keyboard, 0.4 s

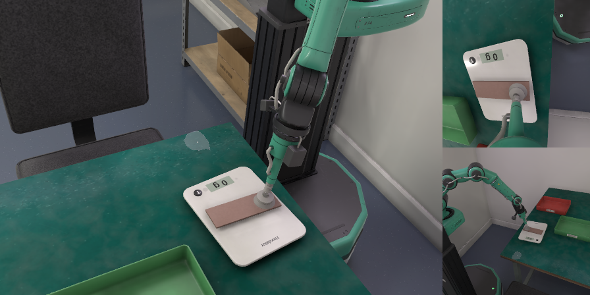R 134 736 664, -18 97 -18, 87 24 44, 0. Camera 753, 5 66 75, 100 -7 0

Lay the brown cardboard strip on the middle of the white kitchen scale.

> f2
